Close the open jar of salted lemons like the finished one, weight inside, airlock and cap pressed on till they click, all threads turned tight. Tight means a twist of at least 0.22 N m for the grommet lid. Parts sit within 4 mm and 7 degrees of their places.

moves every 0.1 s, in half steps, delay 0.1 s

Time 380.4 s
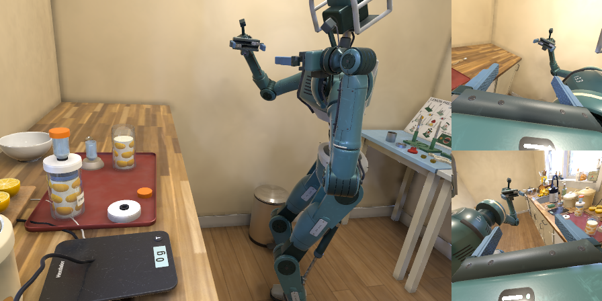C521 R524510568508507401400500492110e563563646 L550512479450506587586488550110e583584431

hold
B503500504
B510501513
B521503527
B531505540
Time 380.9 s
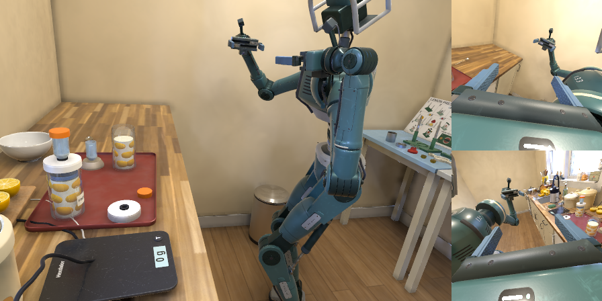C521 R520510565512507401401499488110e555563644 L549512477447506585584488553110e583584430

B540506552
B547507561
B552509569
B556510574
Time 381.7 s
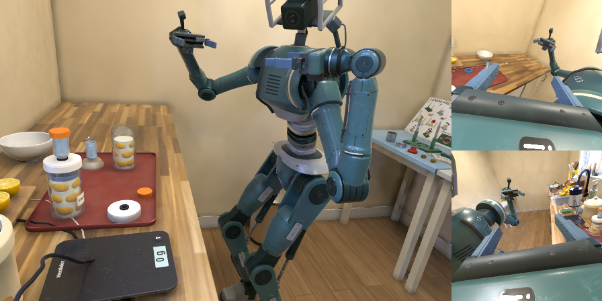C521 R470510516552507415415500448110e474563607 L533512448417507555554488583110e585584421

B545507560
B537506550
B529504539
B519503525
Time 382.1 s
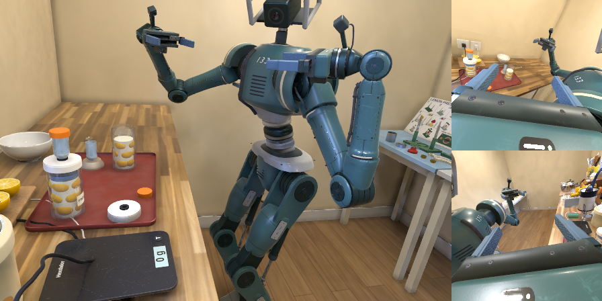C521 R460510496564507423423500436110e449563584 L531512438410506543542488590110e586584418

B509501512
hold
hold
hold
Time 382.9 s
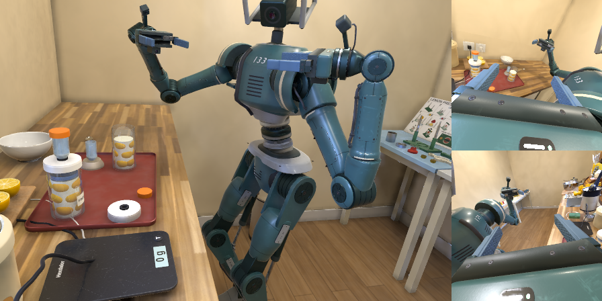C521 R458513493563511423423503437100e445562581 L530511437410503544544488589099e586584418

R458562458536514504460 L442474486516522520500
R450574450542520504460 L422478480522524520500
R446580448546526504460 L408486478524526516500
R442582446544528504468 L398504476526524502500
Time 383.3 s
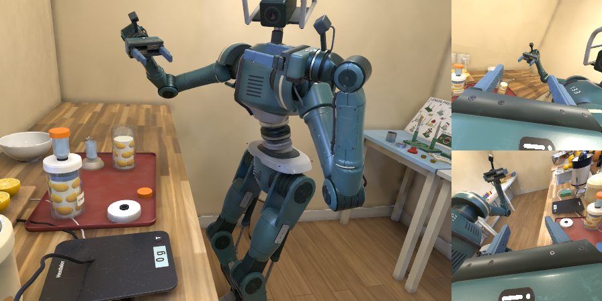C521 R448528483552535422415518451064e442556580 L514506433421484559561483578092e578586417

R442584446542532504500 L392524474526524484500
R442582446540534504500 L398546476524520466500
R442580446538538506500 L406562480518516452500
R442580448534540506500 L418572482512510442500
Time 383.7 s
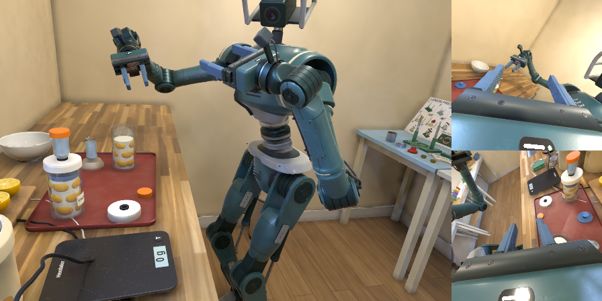C521 R436546472532560427405526480041e440550573 L492515428428489568565457562092e575580410

R440580448532542508500 L426580482508506434500
R438580448530544508500 L434584484506500428500
R440576448526546510500 L442586484502494428500
R440576448520546512500 L450586486500488428500
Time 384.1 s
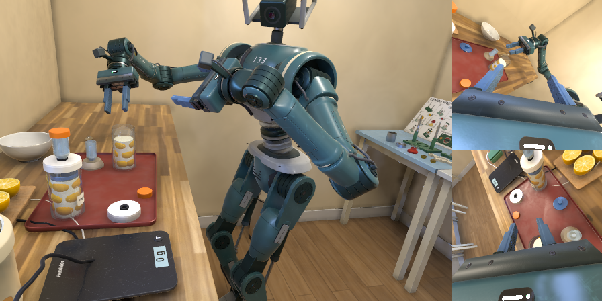C521 R423563461506577436403521516041e439547564 L477532425431521570537428558092e576563399

R440576448518548512500 L454588484496482426500
R442572450514546514500 L456588482494476428500
R448564454510542514500 L458584482492472430500
R458554462506536512500 L460582482490468432500
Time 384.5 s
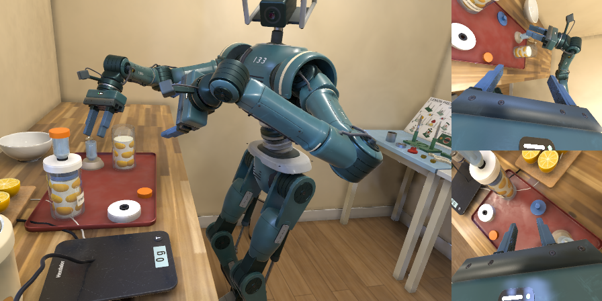C521 R410578451479583448413508548041e442546550 L468551421442557559487422562092e567553393

R466544468504530510500 L460582482488464436500
R474534476502522508500 L460582482486460440500
R482524482502516506500 L460580482482458442500
R490514490500510504500 L460576482480456444500
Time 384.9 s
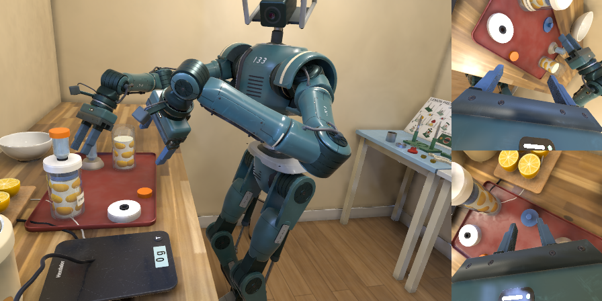C521 R404586445465582455422501563041e445547542 L459568417462584539438446557092e549552394

R496508494500506504500 L460576482478454448500
R496504498 L464570482476454456500
L468564484474456462500
L474554486476462468500
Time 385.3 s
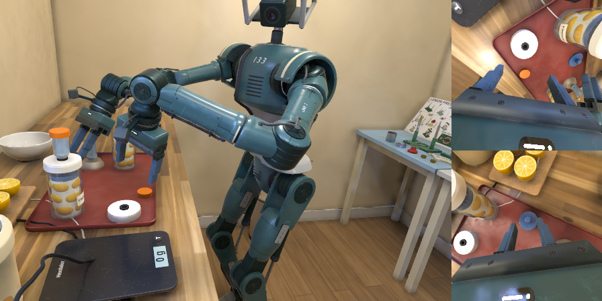C521 R403587444462582456424500565041e446547540 L451585413488599512407484534092e531551400

L478542490482470476500
L484530492486478484500
L488522494488484488500
L492514496492490494500
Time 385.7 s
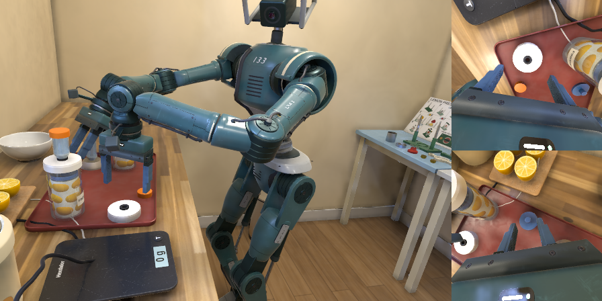C521 R403587444462582456424500565041e446547540 L448591412499600502402498521092e522551405

L496508498496496498500
L498504498498498498500
hold
hold
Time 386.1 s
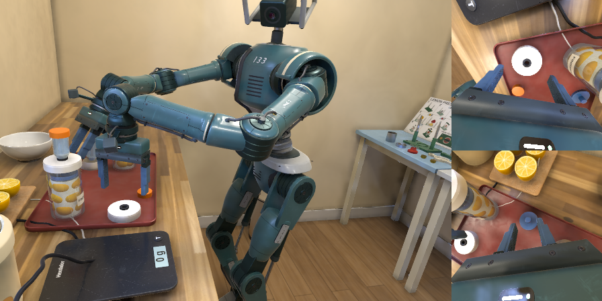C521 R403587444462582456424500565041e446547540 L447592411500600500402500518092e520551406

hold
R498514496
R494532490
R488550484
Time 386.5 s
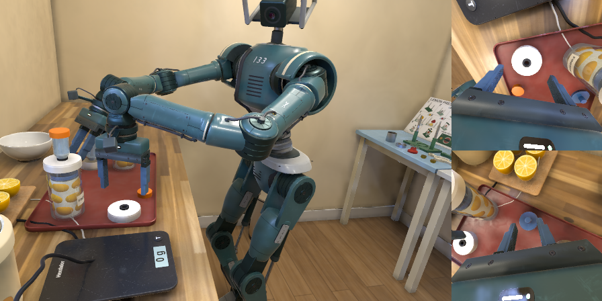C521 R403590444463582456424500565041e447548539 L447592411500600500402500518092e520551406

R484558480
R486556482
R488542486
R492526492
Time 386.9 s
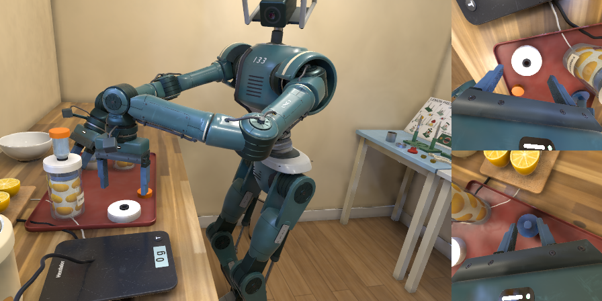C521 R400601440463582456424500565041e451551532 L447592411500600500402500518092e520551406

R496514496500500500469
R498506498
R498502498
hold
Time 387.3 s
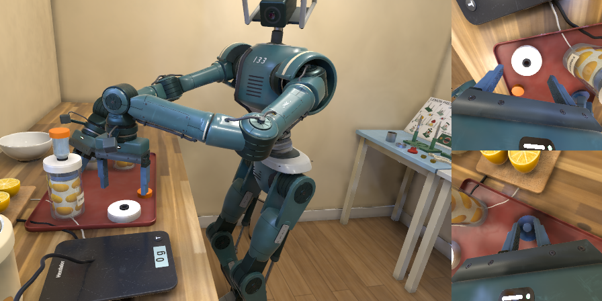C521 R399603439463582456424500565020e452552531 L447592411500600500402500518092e520551406

R500500500
hold
hold
R500500500
R500500500500500500504
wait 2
R500484500
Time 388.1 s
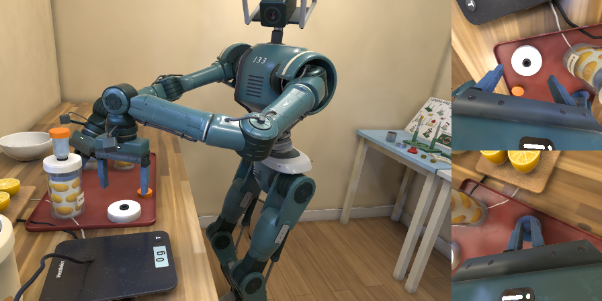C521 R399603439463582456424500565017e452552531 L447592411500600500402500518092e520551406

R502464506
R508434526
R516412548
R522398570
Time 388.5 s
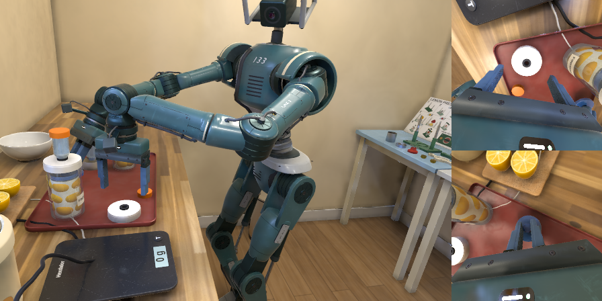C521 R402588446462582456424500565017e446548539 L447592411500600500402500518092e520551406

R528398586e460480594
R530402596
R532408600
R534424602
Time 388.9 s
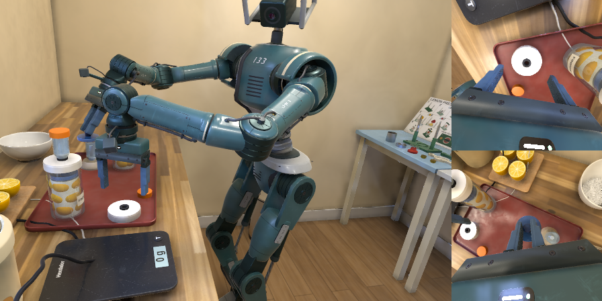C521 R407570464462581456424500565017e439544560 L447592411500600500402500518092e520551406

R534442602
R530466592
R526486578
R520504558
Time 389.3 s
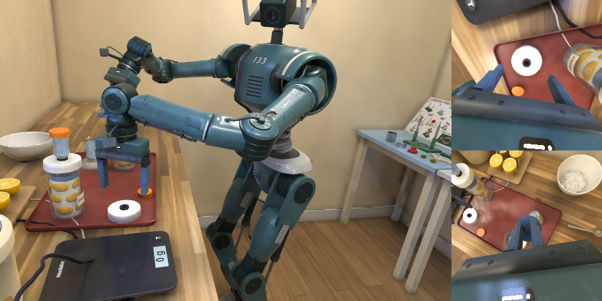C521 R413562483462581456424500565017e438542578 L447592411500600500402500518092e520551406

R514510542
R508508524
R504506512
R502504506
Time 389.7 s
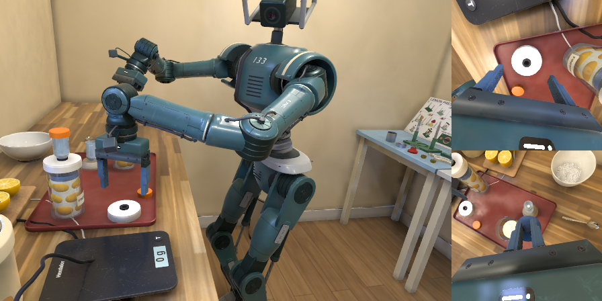C521 R415563489463582456424500565017e439543584 L447592411500600500402500518092e520551406

hold
hold
hold
R508502488 L500512498
R518502474 L500528494
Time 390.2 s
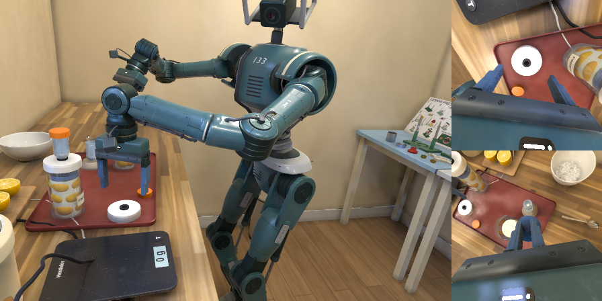C521 R416564489463582456424500565017e439543584 L447593411500600500402500518092e520551406

R528504462 L502546490
R534506454 L502554490
R534512454 L500550494
R528518462 L500538498
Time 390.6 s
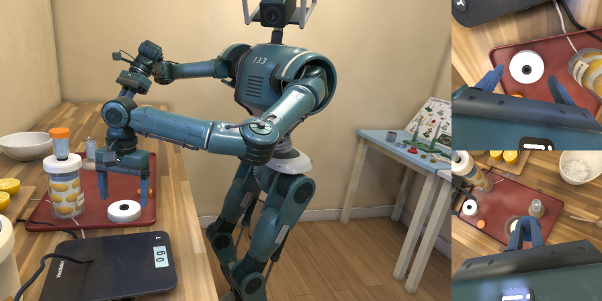C521 R422565481463582456424500565017e438544575 L447602409500600500402500518092e521555406

R518524478 L500524500
R506528492 L500514502500500502477
R500532498 L500506502
R500534500 L500502500
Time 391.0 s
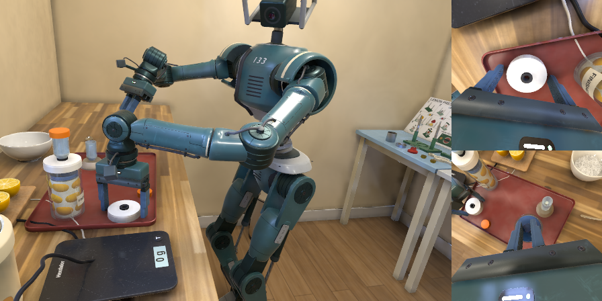C521 R425570477463582456424500565017e439547573 L447607409500600500402500518088e522556407

R500536500
R500534502
R500526500
R500514500
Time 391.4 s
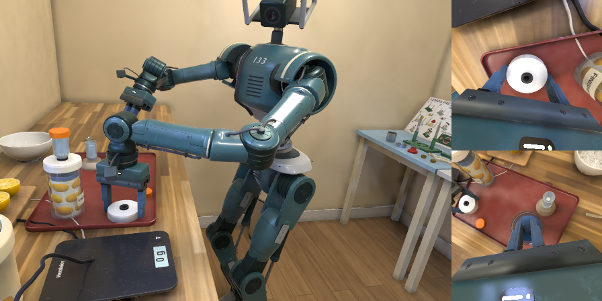C521 R425578477463582456424500565017e440551574 L447607409500600500402500518076e522556407

R500506500
hold
hold
R500502500500500500510
R500502500500500500508
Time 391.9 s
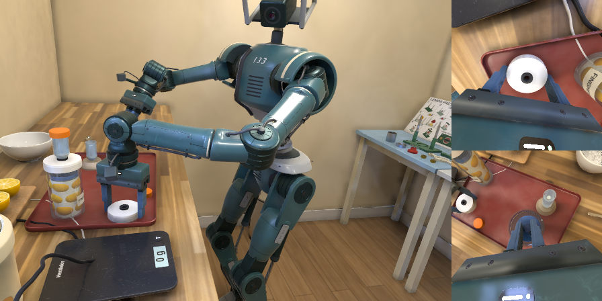C521 R425579477462582456424500565017e440551574 L447607409500600500402500518076e522556407

hold
R500500500
R500492500 L500494500
R500480500 L500480500
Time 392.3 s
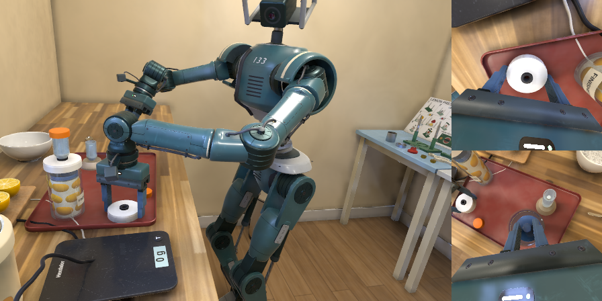C521 R425578477462582456424500565025e440551574 L447607409500600500402500518076e522556407

R500466500 L496460512
R502456502498498500500 L490440534
R502456508490490502540 L484430560
R504466518478480506540 L478426584
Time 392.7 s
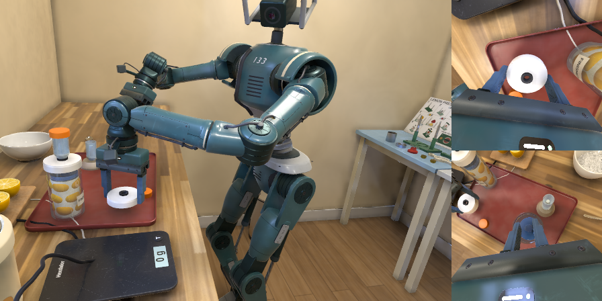C521 R425570477463580453422501562025e439548575 L445595416499600500402499518076e519553407

R506478528466470510540 L474428600e452462526
R508492534456464514540 L472432604e448446528
R510512538452464518540 L472436606e446434532
R510538536454468520540 L472442608e448430538
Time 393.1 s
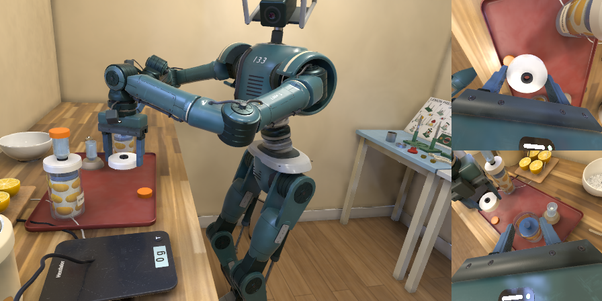C521 R427569484472559424409508541061e446554599 L439581438500600500402500518076e508542413

R510556532458472520540 L472446610e444442552
R508564528464478518532 L470450610e450452560
R506562524470484516500 L472456606e452454566
R504554518476490514500 L474464598e456464568
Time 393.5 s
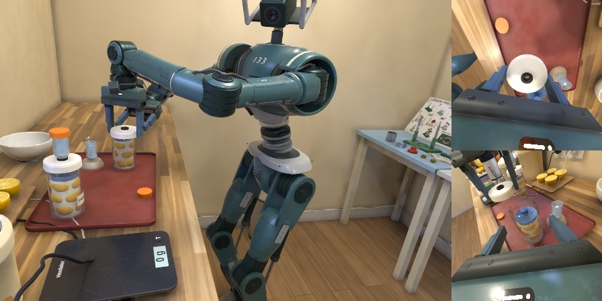C521 R428581491480533408403504523097e457559614 L433570461500600500402500518076e497530426

R502544512482494510500 L476474586e464476566
R502534508486496506500 L480484572500500502500
R500522506492498504500 L486492554
R502512502496498502500 L490494542
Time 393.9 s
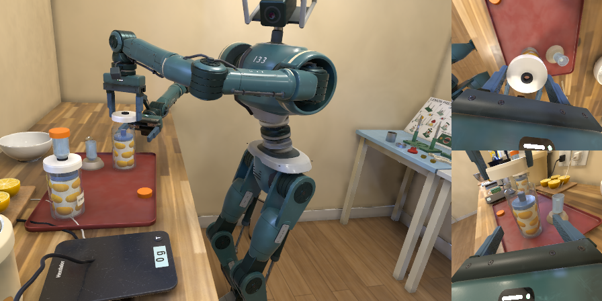C521 R429589493481522404402501519102e457557616 L428566477500600500402500518076e490526438

R500506500 L492496528
L494498516
L498500506
R502500500 L500500502
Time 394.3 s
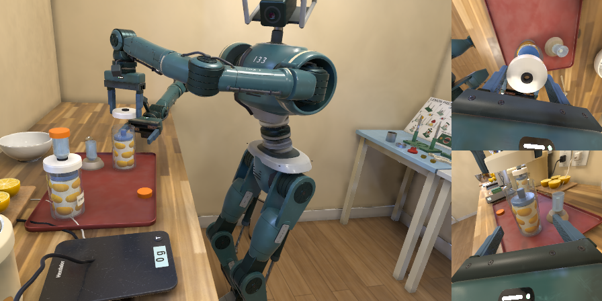C521 R429590493482521404402500519102e457556615 L427565482500600500402500518076e489526442

L500500502
hold
hold
hold
R498502488 L498508490
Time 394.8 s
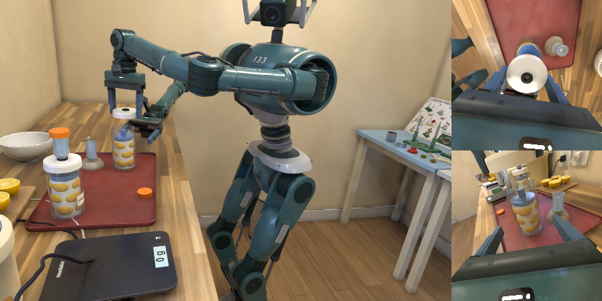C521 R429590493482521404402500519102e457556615 L427565482499600500402499518076e489526442

R494504476 L496518482
R490508458498500500500 L496532478
R488512444 L496540480
R490512442 L498536488
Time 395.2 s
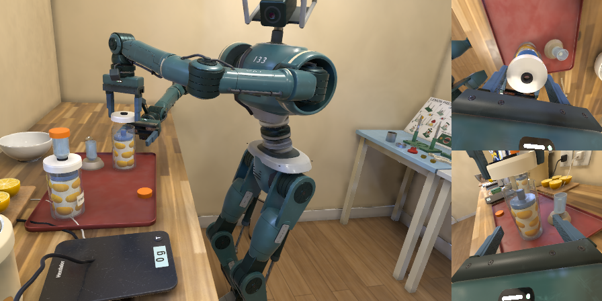C521 R428591486482520404402501519102e455562608 L426570478499600500402499518076e490529439

R490512446 L500524496
R490510458 L500516500
R492506468 L500512500
R494504480
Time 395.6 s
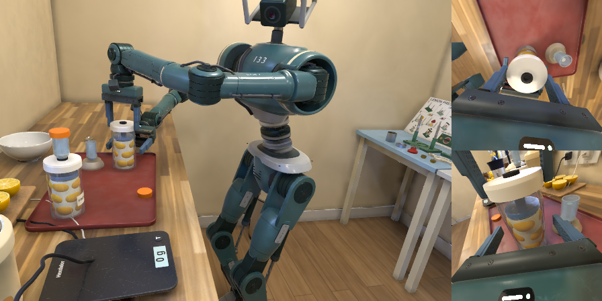C521 R426594476482520404402501519102e453567599 L426575477500600500402500518076e490531439

R498502488500500502463
R498502496
R498502498
hold
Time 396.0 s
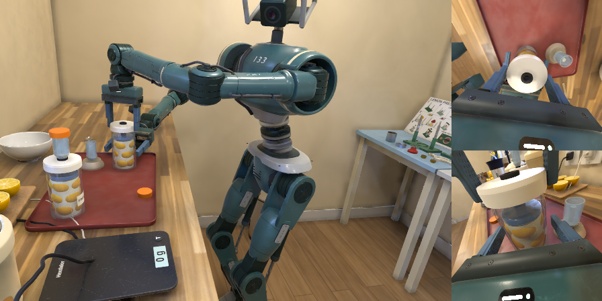C521 R425594474482520404402500519082e453568598 L426575477500600500402500518076e490531439

R500500498
hold
hold
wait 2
L500506500500524500500
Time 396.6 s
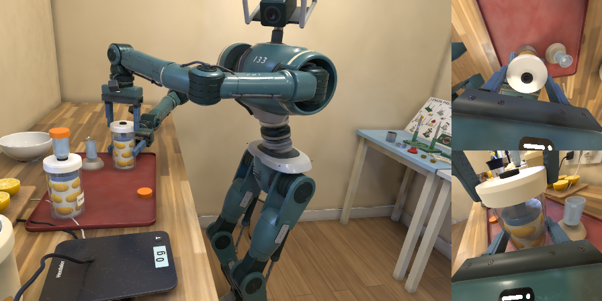C521 R425594473482520404402500519072e453568598 L426575477500600500402500518076e490531439

L500506500500550500500
L500506500500576500500
L500506500500592500500
L500506502500602498500
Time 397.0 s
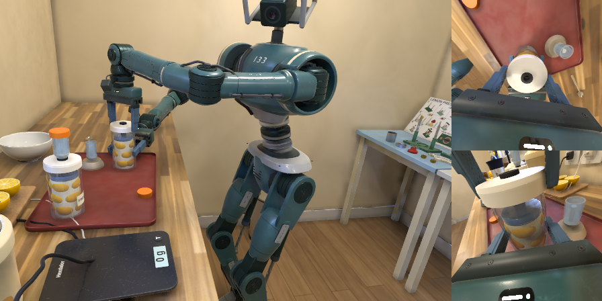C521 R425594473482520404402500519072e453568598 L426575477499600500417499556076e490530439

L500506502498604498500
L500506502498604498500
L500506502500602498500
L500508502500602498500
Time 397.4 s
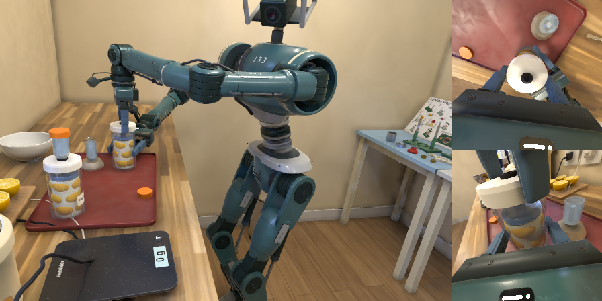C521 R425594473482520404402500519072e453568598 L426575477499600500478500597076e490529438

L500508502498604498500
L500508502498606498500
L500508502498604498500
L500508502498604498500
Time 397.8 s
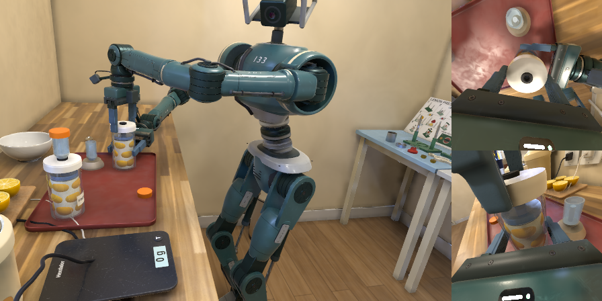C521 R425594474481519404402500519072e453568598 L426575477499600501551500586076e490529438

L500508502498604498500
L500508502498604498500
L500508504498604500500
L500508504498606500500
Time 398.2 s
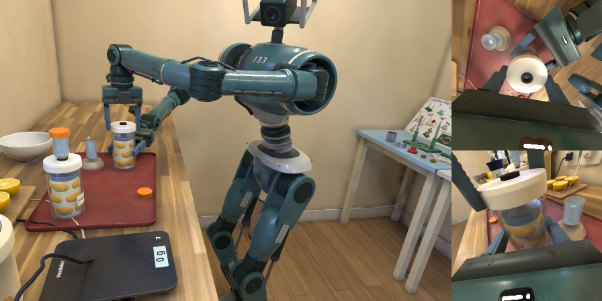C521 R425594474482519404402500519072e453568598 L426575477500600501596500529076e490528438

L500508504498606500500
L500508504498606500500
L502508504498604500500
R500500498502500498500 L502508504498604498500
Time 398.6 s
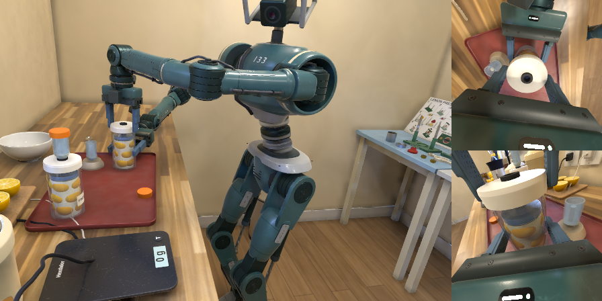C521 R425594474482519404402499519072e453569598 L426575477499600500589501455076e490527438

L502508504500604498500e498508502
L502508504500604498500e498512502
L502508504498604498500e500508502
L502508504498596498500
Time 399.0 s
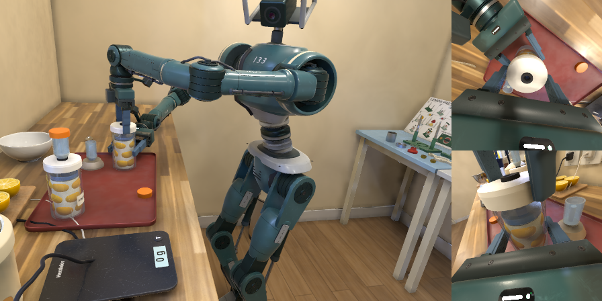C521 R425594474482520404402500519072e453569598 L426576477499600500526500403076e490528438

L502508502498584498500
L502508502498566500500
L502506502498548500513
L502506502498530500500
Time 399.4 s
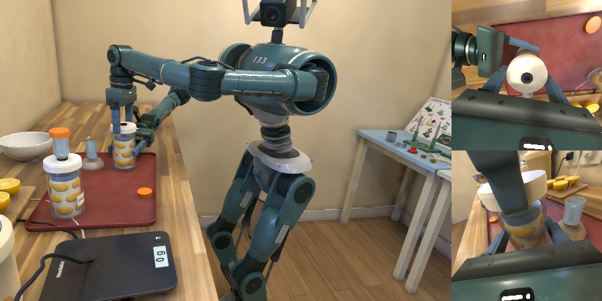C521 R425594474482520404402500519072e453569598 L426576477499600500477500403077e490528438

hold
L500500498500484500500
L500500498500454500500
L500500500500424500500
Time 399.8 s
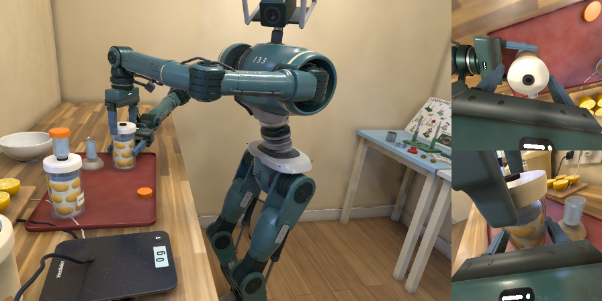C521 R425594473482520404402500519072e453569598 L426577477499600500481500402089e490528438

L502500502500404502500
L502500500500396502500
L500500500500392502500
L498500500502390502500
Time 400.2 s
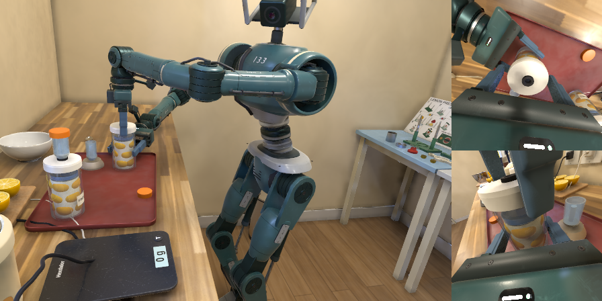C521 R425594473482521404402500519072e453569598 L426577477499600500557500418089e490529438

L500500500502392502500
L500500498500394500500
L500498500500392500500
L500498502500392502500
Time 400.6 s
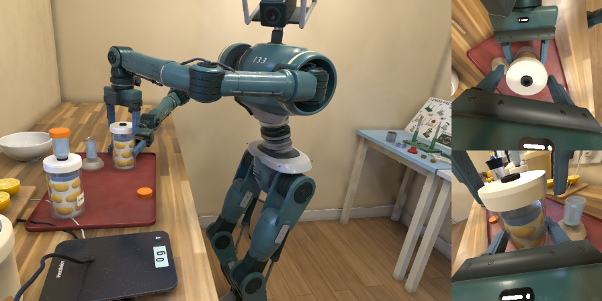C521 R425594473482520404402500519072e453569598 L426577477500600500596500474089e490529439

L500500500500390502500
L500500500502394502500
L500500500502392502500
L500500500500392502500
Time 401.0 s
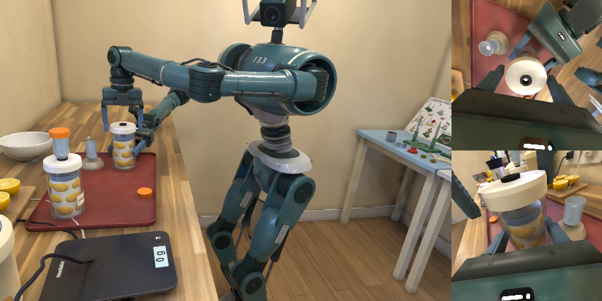C521 R425594473482521404402500519072e453569598 L426576477499600500586500551089e490529439

L502500500500394502500
L502500502500412500500
L500500500500436500480
L500500500500460500500
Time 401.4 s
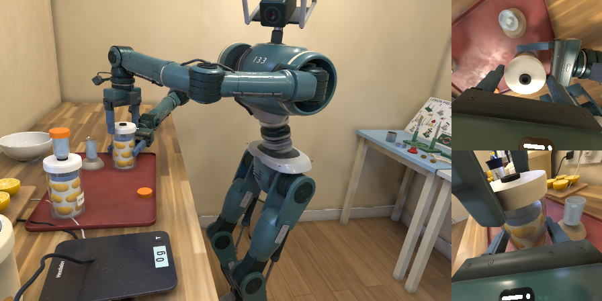C521 R425594473482520404402500519072e453569598 L426576477500600500533500594089e490530439

L500500500500478500500
L502500504502490500500
hold
hold
